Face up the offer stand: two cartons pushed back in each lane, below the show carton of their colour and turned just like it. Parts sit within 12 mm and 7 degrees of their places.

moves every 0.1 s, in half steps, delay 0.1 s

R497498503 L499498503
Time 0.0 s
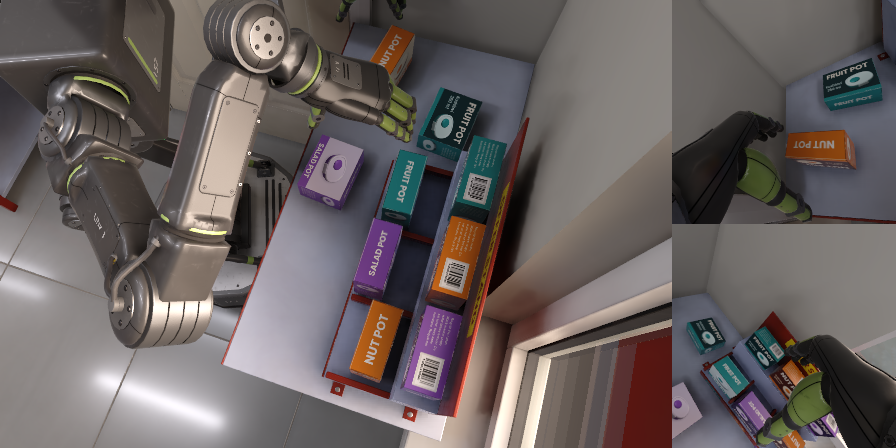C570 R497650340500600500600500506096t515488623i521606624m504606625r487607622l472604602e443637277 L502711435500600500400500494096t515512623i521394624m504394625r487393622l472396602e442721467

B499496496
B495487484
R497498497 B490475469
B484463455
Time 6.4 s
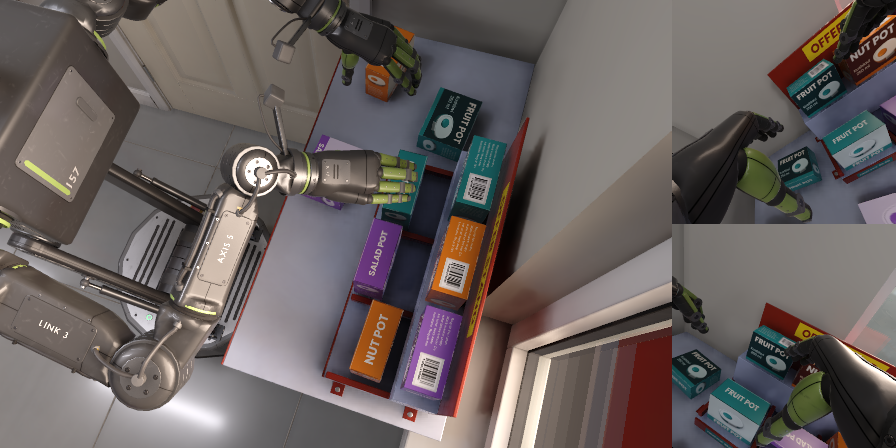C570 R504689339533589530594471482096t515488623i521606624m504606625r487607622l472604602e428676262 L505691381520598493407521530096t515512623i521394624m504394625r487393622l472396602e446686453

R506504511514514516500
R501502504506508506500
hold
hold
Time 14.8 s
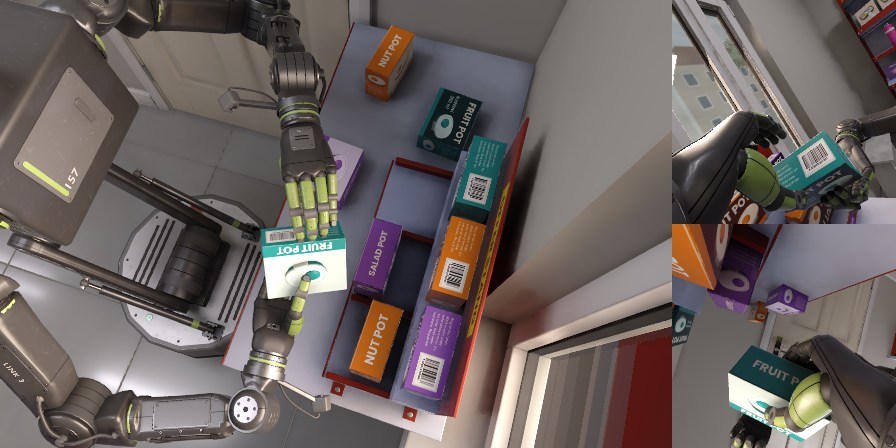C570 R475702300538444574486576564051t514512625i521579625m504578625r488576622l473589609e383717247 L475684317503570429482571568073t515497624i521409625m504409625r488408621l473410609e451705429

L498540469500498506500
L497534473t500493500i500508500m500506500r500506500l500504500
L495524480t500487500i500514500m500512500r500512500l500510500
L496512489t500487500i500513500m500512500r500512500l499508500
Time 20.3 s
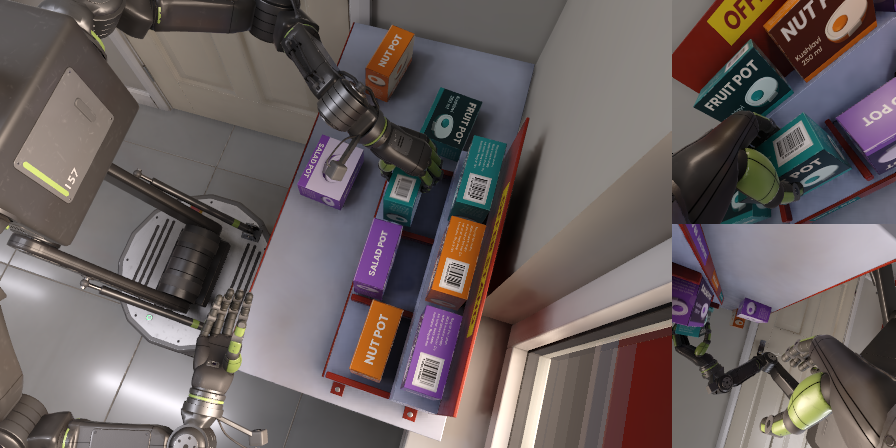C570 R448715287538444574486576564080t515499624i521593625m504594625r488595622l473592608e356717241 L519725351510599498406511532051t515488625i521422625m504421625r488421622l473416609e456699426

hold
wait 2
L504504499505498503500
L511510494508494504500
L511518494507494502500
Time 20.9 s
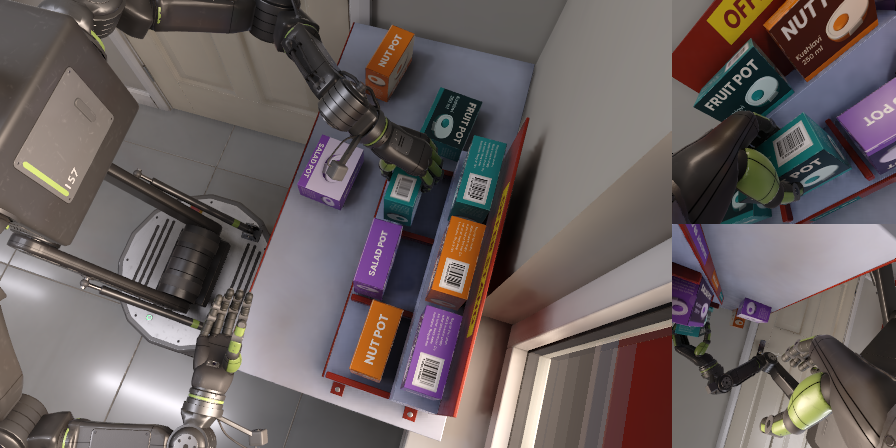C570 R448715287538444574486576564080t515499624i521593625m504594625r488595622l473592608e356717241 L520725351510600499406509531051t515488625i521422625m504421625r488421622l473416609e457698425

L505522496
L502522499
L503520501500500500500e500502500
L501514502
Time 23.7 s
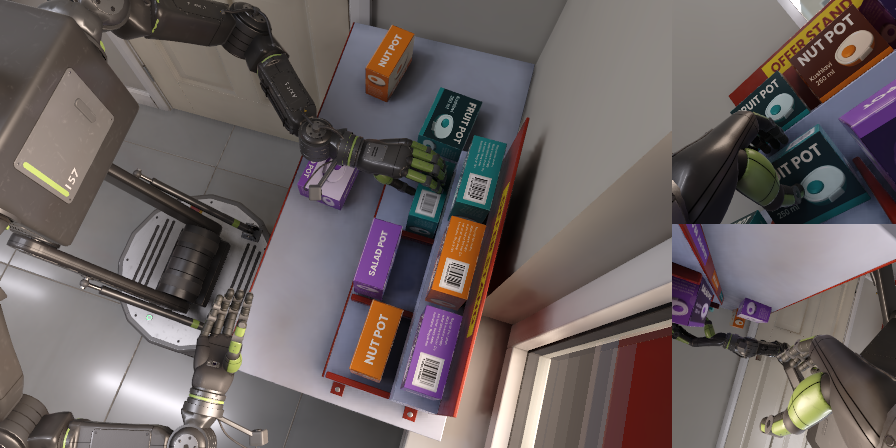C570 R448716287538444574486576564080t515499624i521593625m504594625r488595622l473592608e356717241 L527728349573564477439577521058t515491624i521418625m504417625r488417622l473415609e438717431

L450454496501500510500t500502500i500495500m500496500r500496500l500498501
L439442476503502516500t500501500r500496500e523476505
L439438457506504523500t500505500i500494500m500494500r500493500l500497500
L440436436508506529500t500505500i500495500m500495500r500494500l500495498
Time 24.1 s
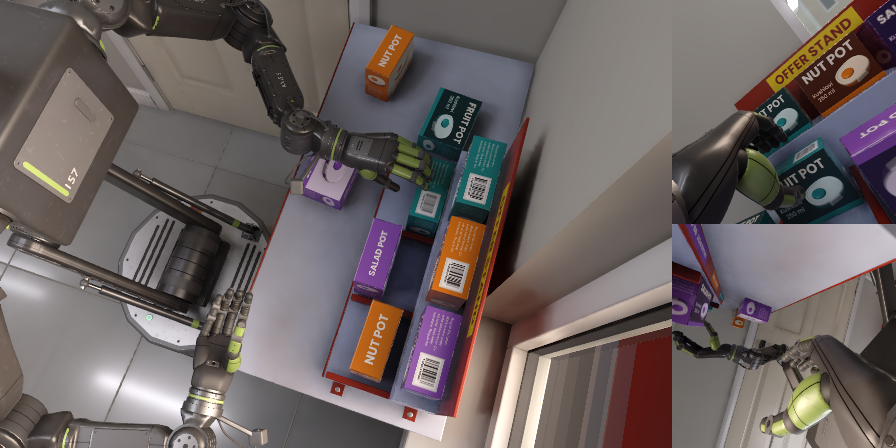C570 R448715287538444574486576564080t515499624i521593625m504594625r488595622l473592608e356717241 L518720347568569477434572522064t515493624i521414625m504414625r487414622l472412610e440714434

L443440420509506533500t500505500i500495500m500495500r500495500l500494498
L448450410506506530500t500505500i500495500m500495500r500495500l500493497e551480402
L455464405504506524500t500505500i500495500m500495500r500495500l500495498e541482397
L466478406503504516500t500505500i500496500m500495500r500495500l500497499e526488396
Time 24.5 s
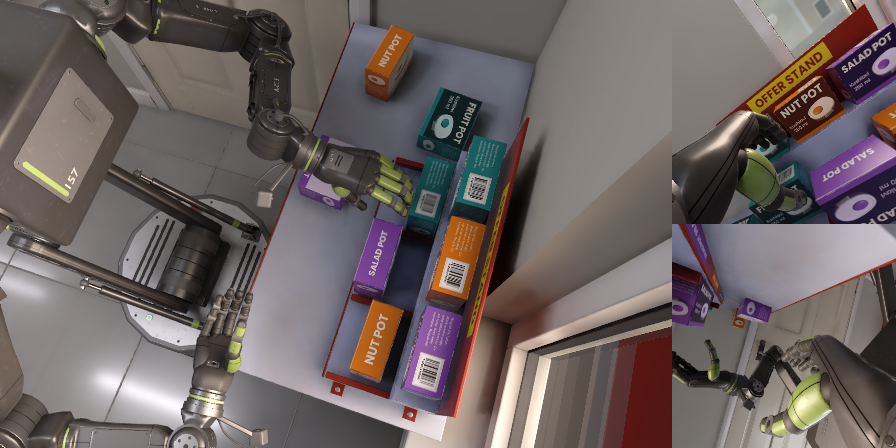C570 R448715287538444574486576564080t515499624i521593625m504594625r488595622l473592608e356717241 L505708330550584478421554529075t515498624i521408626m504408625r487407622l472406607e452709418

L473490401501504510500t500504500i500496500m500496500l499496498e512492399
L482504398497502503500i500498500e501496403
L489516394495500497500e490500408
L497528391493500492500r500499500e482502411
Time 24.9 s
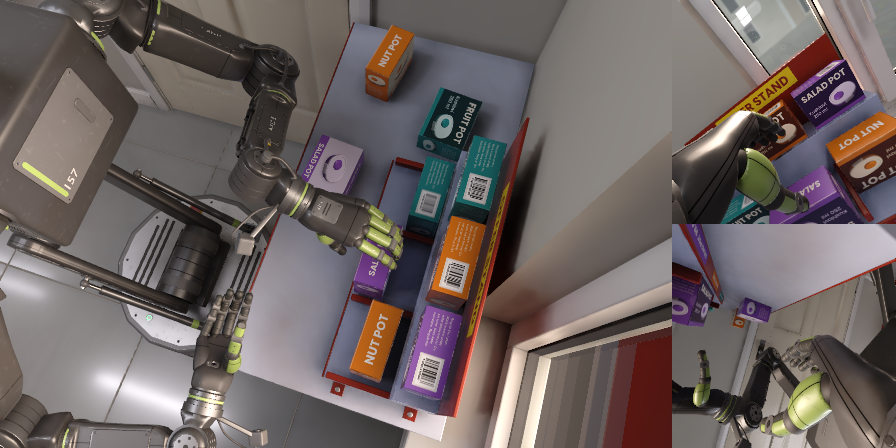C570 R448715287538444574486576564080t515499624i521593625m504594625r488595622l473592608e356717241 L499707307542588478418547532086t515504624i521402626m504403625r487403622l472402606e455707396

L501536390492500488500e475502415
L502546400492502488500e475500426
L501550417495502491500e486484441
L502550449496502495500e499480465
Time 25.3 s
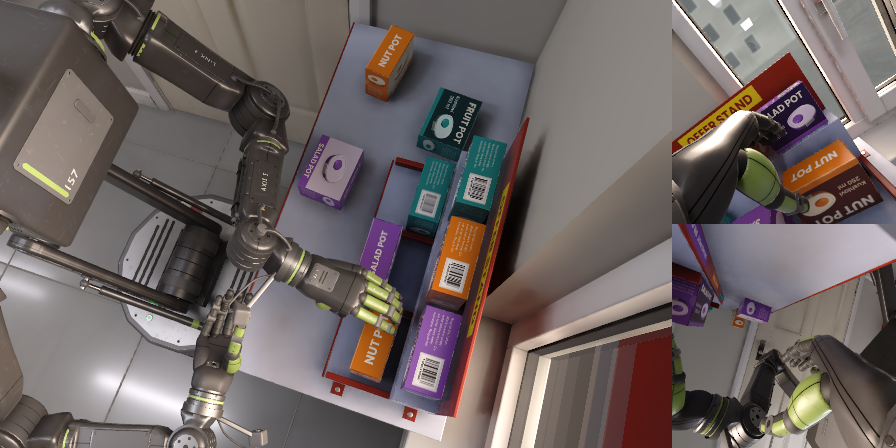C570 R448716287538444574486576564080t515499624i521593625m504594625r488595622l473592608e356717241 L500715283547584474421553530087t515504624i521403626m504403625r487402622l472402605e451707377

L503544478496502499500e504486486
L503526495e503494495
Le501498497
L499498503
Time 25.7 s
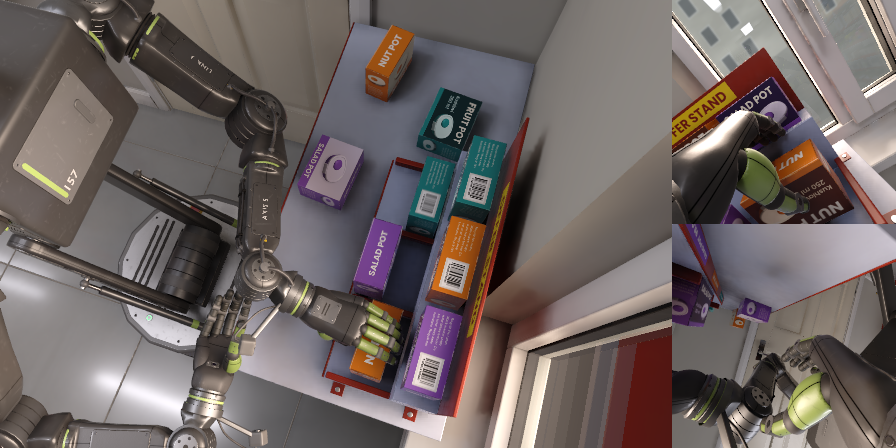C570 R448716287538444574486576564080t515499624i521593625m504594625r488595622l473592608e356717241 L500724275548583472422555529087t515504624i521403626m504403625r487402622l472402605e451704372

hold
L499500503
L502512506501500502500e505494503
L503524509e512488504
L505530509499498503500e512486504
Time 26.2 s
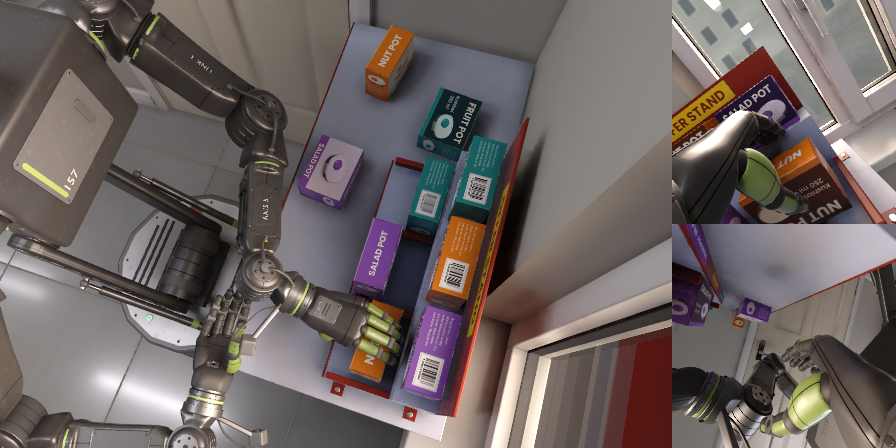C570 R448715287538444574486576564080t515499624i521593625m504594625r488595622l473592608e356717241 L500726275548584473421554529087t515504624i521403626m504403625r487402622l472402605e451704372

L502532506t500499500r500501500l500501501e508488499
L501524504501502508500t500494501i500502500m500502500e508488499
L499516504501502516500t500496500i500504500m500504500r500504500l500499500e510486503
L500504506499502523500t500496500i500502500m500501500l500503501e511484502
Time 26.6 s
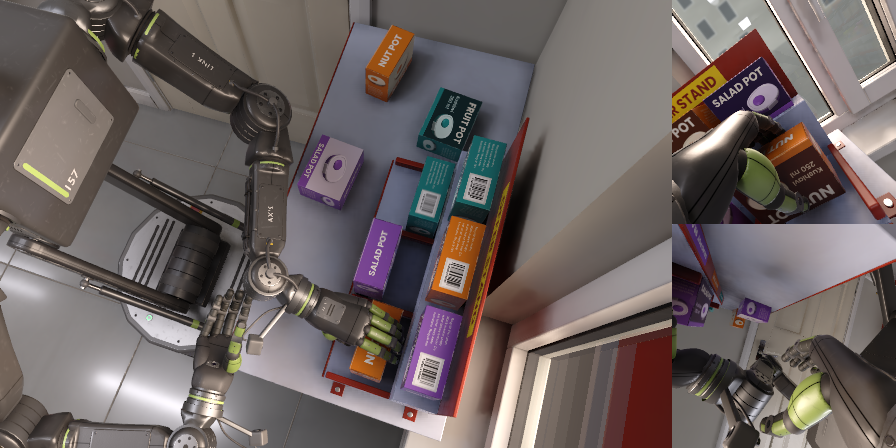C570 R448716287538444574486576564080t515499624i521593625m504594625r488595622l473592608e356717241 L501732276545585473420552529085t515503624i521403626m504403625r487402622l472402606e453701373

L499496504500504530500t500493501i500504501m500501500r500505500l500505502
L497496505501504529500t500489501i500506501m500502500l500501501
L497500505502504525500t500491501i500506501m500504500r500505500l500502501
L499504503500502519500t500498500i500503500m500502500
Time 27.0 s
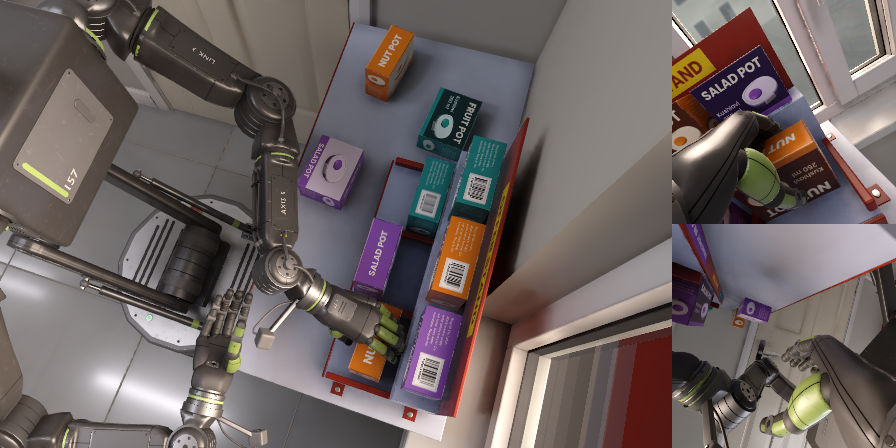C570 R448715287538444574486576564080t515499624i521593625m504594625r488595622l473592608e356717241 L501732276527592472412536531074t515495625i521406626m504405625r487407622l473404607e456697374

L499502503500502513500t500500499i500503500m500502500r500503500l499501501
Lr500502500
Lt500499500i500502500m500502500r500502500
Lt500497500i500503500m500504500r500504500
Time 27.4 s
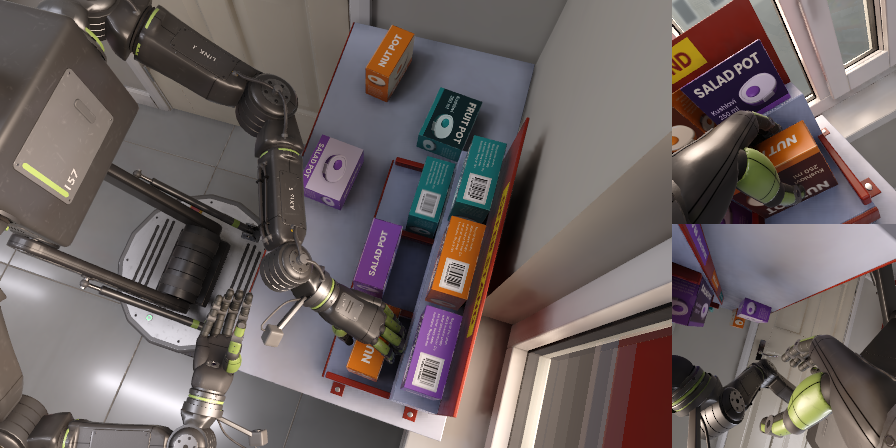C570 R448716287538444574486576564080t515499624i521593625m504594625r488595622l473592608e356717241 L500732276518594472410527533067t515491625i521410626m504408625r488411622l473404606e457696374

L497504503i500504500r500504500
hold
Lt500497500i500504500m500503500r500503500
Lt500497500i500504500m500503500r500503500
Lt500497500m500503500r500503500
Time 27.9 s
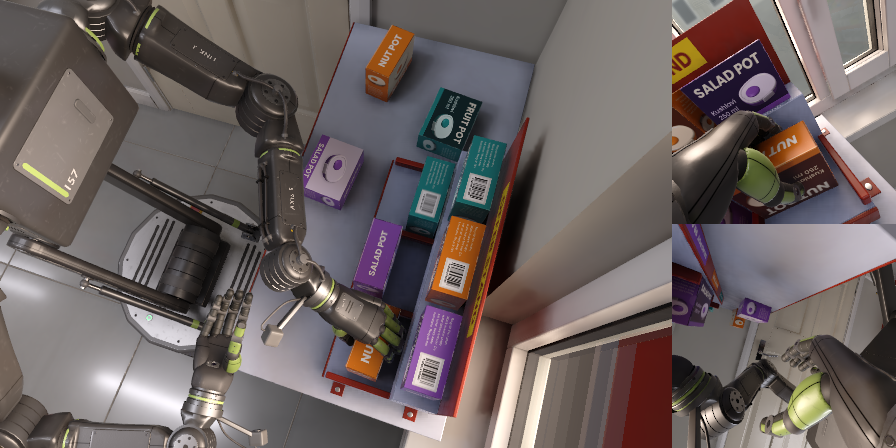C570 R448715287538444574486576564080t515499624i521593625m504594625r488595622l473592608e356717241 L500732276518594472410527533060t515488625i521413626m504412625r488415622l473404606e457696374

Lt500495499i500504500m500503500r500501500
Lt500494499i500505500m500503500
Lt500492499i500506500m500503500r500501500
Lt500490499i500507500m500504500l499502501
Lt501489498i500508499m500504499r500502500
Lt501487498m500505499
Lt501486498i500508499
Lr500502500
hold
L497500503
R503498501494502496500 L496486506498498501500
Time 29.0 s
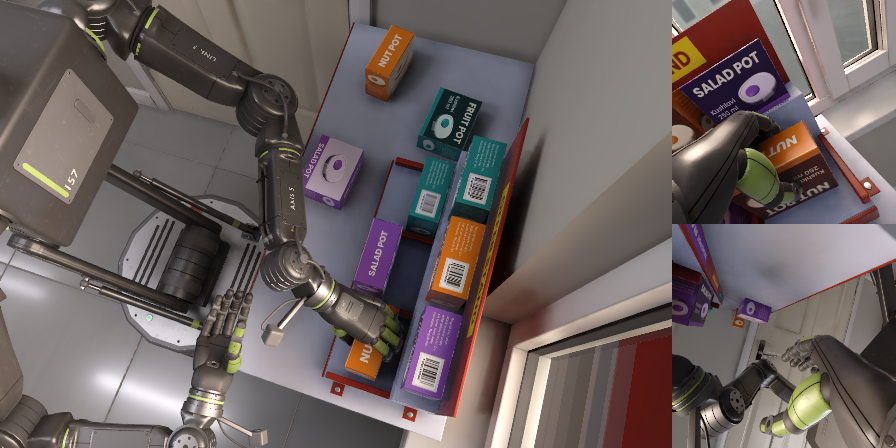C570 R448715287538444574486576564080t515499624i521593625m504594625r488595622l473592608e356717241 L500732276518594472410527533053t515486624i521417625m504418625r488417622l473405607e457696374

R510496499489504491500 L492468507496498501500
R518492498479506482500 L483442512487500506500
R526490495469510472500t500501500 L475424521478500516500e517492538
R533488493461514465500 L470418531464500525500e517502556
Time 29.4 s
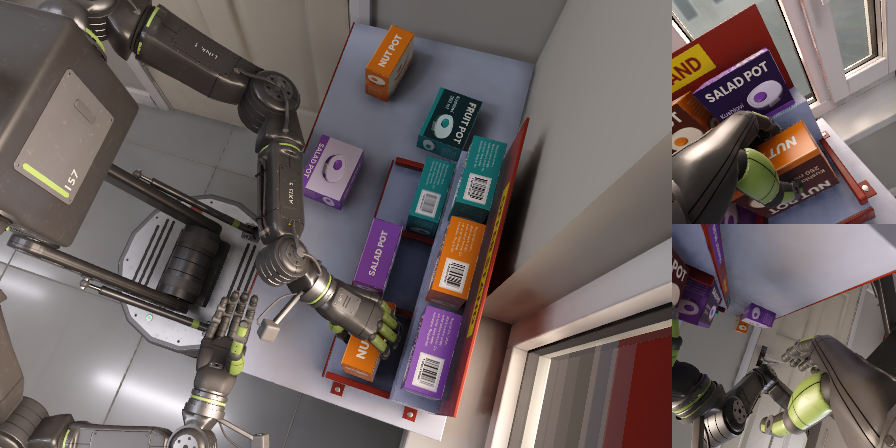C570 R450715286536448578494582557080t515499624i521593625m504594625r488595622l473592608e357716240 L498726277515594468409526532053t516486624i521418625m504418625r488418622l472406607e458696377

R540488493455516460500i500499500m500499500r500499500l499503499 L466420537451500531500e509520569
R542488492454518459500i499500500 L465428539445500538500e497534573
R541488490454518459500t500501500i500499500 L468430543441500539500e486540570
R541488490454518459500 L481438551441500539500e479544575
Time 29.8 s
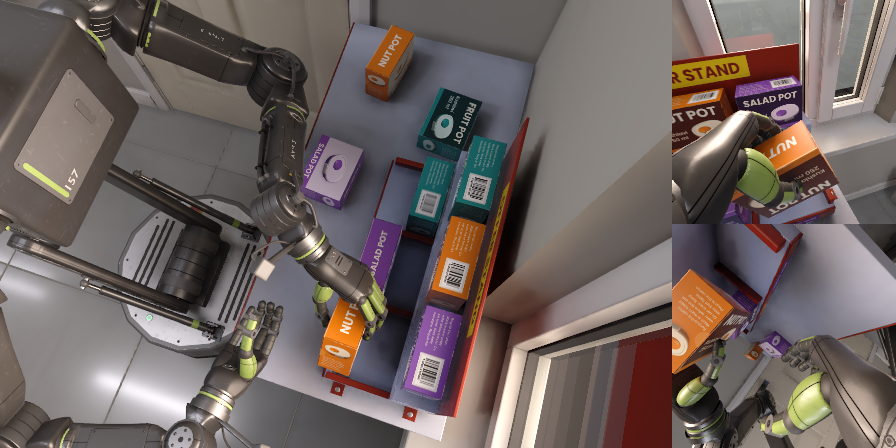C570 R459714285533465588525593528078t515500624i521593625m504594625r488594622l473594608e359714238 L490709283496579439404514525053t516486624i521418625m504418625r488418622l472406607e460699391

R539488491452518459500 L501452559442502541500t499486498i500508500m500505500r500502499l500501500e474542579
R540488493452518459500m500499500 L528472569444502540500e471536582
R540486493454516459500t500501500i500499500r500499500l500499500 L546482573446502535500e474524579
R540488493454516459500 L546492560460500526500t501486498l500506502e482510559
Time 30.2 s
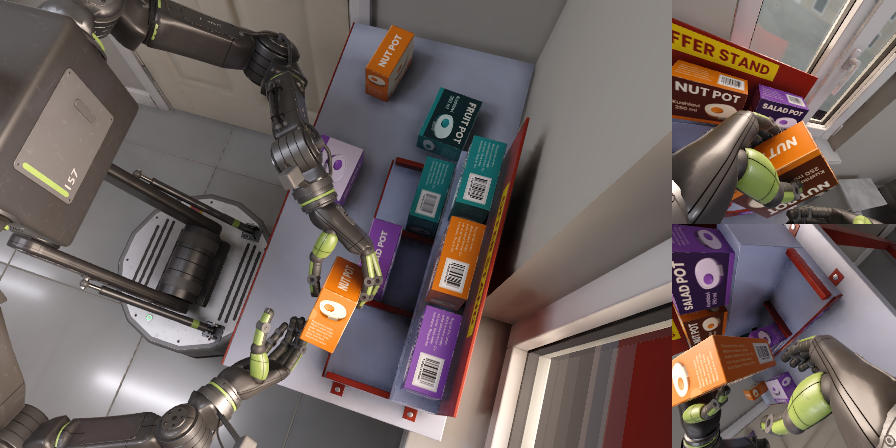C570 R468713282537487592556583490077t515501624i521593625m504593625r488594622l472595607e361713238 L489697294477541412403495523052t515486624i521418625m504418625r488418621l473407608e454708409

R539488495454518459500 L536498543474500517500
R539484504454518459500 L518498521486500509500
R539482514455516460500 Lt500485498r500502500l500501500
R533482523461516465500
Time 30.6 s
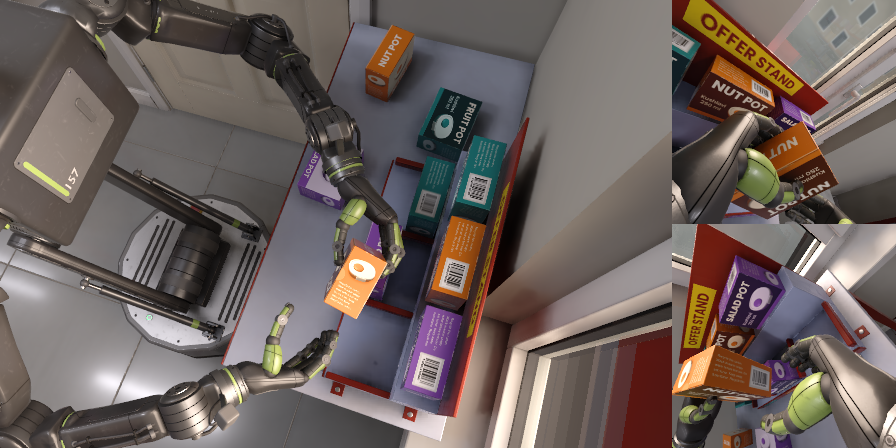C570 R478711281547505588574552458075t515502624i521592625m504593625r488593622l472594607e363714239 L497695304472517405404487525052t516486624i521418625m504419625r488418621l472411609e451709418

R524484528472512474500
R513490519485506486500
R504496507494502496500
hold
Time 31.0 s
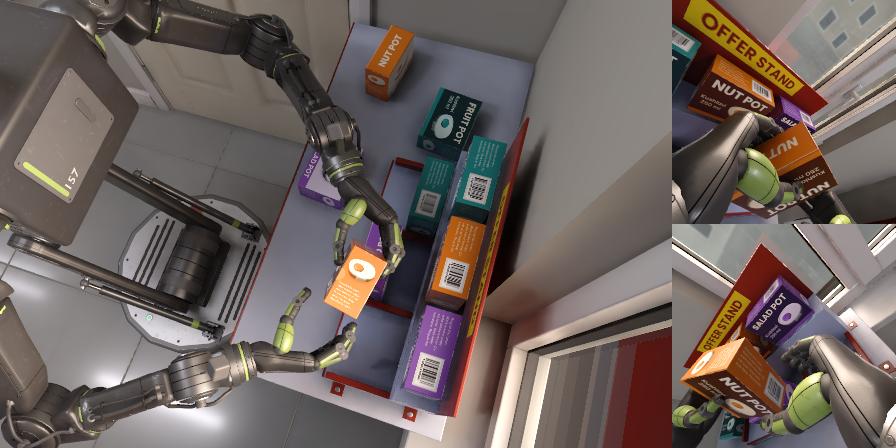C570 R484708286555513582578526443075t515502624i521592625m504593625r488593622l472594607e367720246 L497695304473517405404487525052t515486624i521418625m504419625r488419621l472410608e451710418

hold
R511496509501496497500r500498500l500498501
R526494521501490496500t500505500i500497500m500498500
R530488532t500501500i500499500m500499500l500499501
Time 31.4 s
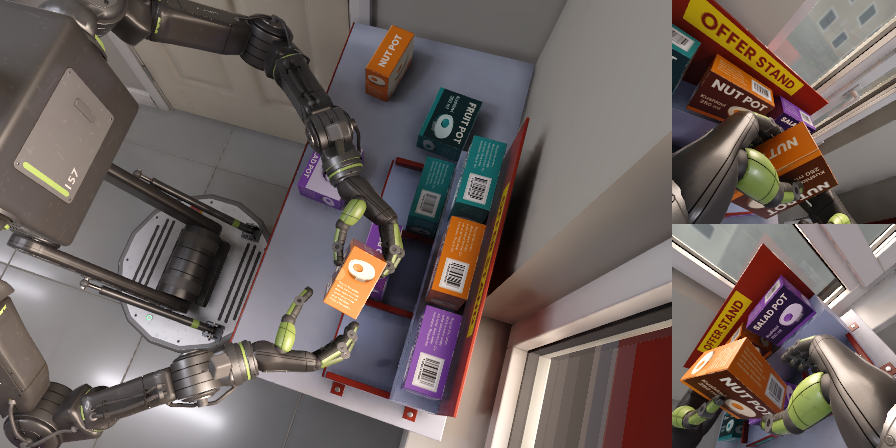C570 R485708286555513583579524444075t515502624i521592625m504593625r488593622l472594607e368720246 L497695304473517405404487525052t515486624i521418625m504419625r488419621l472410608e451710418

R527484537t500506500i500497500m500498500
R521484537500500500500t500499500i499500500
R515484533t500505500i500494500m500494500r499495500l500493501
R510490522t500511500i500488500m500488500r499489500l500489501
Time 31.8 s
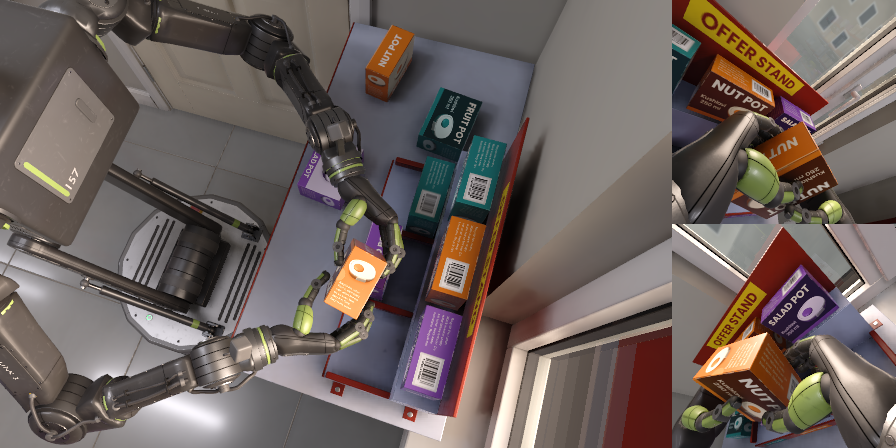C570 R492706293552513584581523446069t515506625i521589625m504591625r488591622l472593608e376722250 L497695304473517405404487525052t515486624i521418625m504419625r488419621l472410608e451710418

R505494513i500488500m500488500r500489500l500487501
Rt500499500i500499500m500497500l500496500
R499496503t500502500i500501500m500503500
Rt501509499i500499500m500503500l501500500
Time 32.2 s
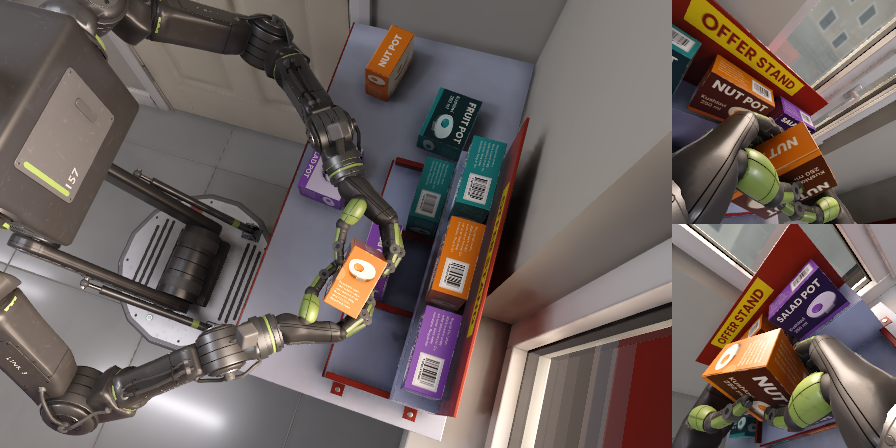C570 R493705297552513584581523446054t515511625i521580625m504580625r488581622l472581609e379723252 L497695304473517405404487525052t515486624i521418625m504419625r488419621l472410608e451710418

Rt501514499i500495500m500499500
Rr500498499
Rt501515498i500492499m500494499l500499500
Rt501515498
Ri500492499
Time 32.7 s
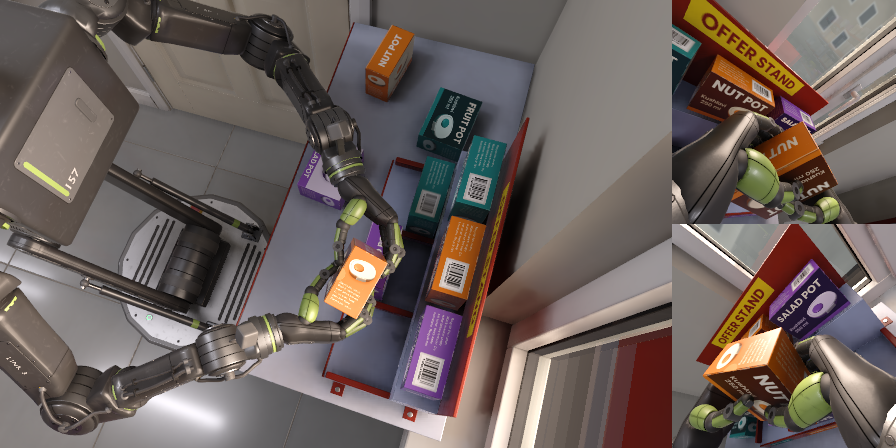C570 R493704297552513584581523446051t515513624i521579625m504580625r488581621l473582609e379723253 L497695304473517405404487525052t515486624i521418625m504419625r488419621l472410608e451710418

Rt501515498l500498500 Lt501489499i499505500m500503499
Lt500496500i500502500m500501500r500501500
Rm500497500 Lt500501500i500499500m500499500r500499500l501500500
Lt500503500i501497500m500497500r500496500l500496499
Lt500505500i500495500m500495500r500494500l500495499
Lt500514500i500487500m500487500r500488500l499491496
Lt500512500i500489500m500490500r500491500l500494497
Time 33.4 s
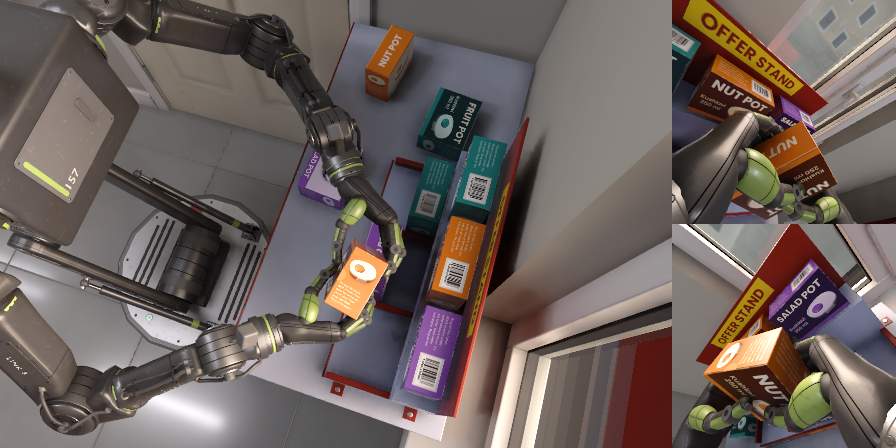C570 R493705297552513584581523446051t515513624i521579625m504580625r488580621l472581609e379723252 L497695304472517405404487525061t515490624i521414625m504415626r487414621l472405607e451710418

Lt500508500i500495500
Lm500499500
hold
L499498503l499497498
L503494509l498496498
L509490520l499497499
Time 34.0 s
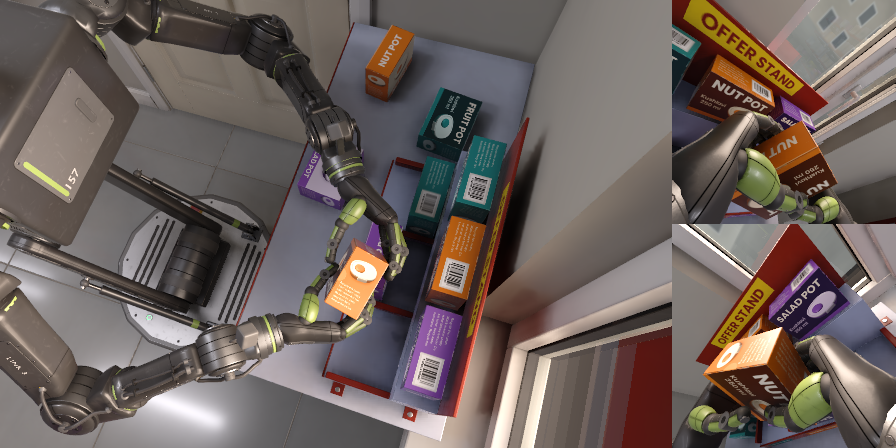C570 R493704297552513584581523446051t515513624i521579625m504580625r488580621l472581609e379723253 L497695304473517405404487525079t515500624i521406626m504406626r487406621l473403606e451710418

L520484533l499499500
R499496498499498498500 L526480546502500499500l500502501
R502490480499490498500 L530480551507500496500
R504480454499484496500t499515498r500498500l501498500 L529484549515502493500i500499500l500503501
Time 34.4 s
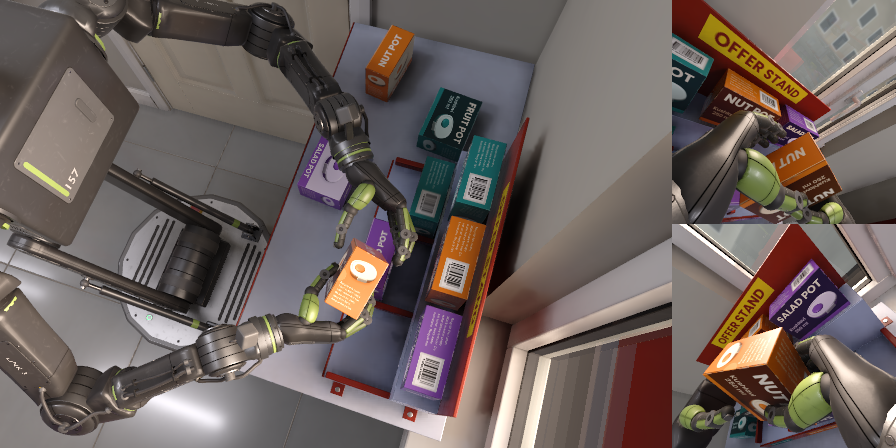C570 R493704297552512585582523447051t515513624i521579625m504580625r488580621l472581609e379722252 L501693311473518405404487525079t515500624i521406626m504406626r487406621l472403606e452706423

R505468420499484496500 L519496532528504488500t500495500i500502500m500501499
R506460399499490498500 L506508513543504483500t500498500m500502500r500501500
R504454393500502500500 L498516501554504479500t500496500
R501458404501514502500 L497520497558506478500t500501500i500499500l500501501
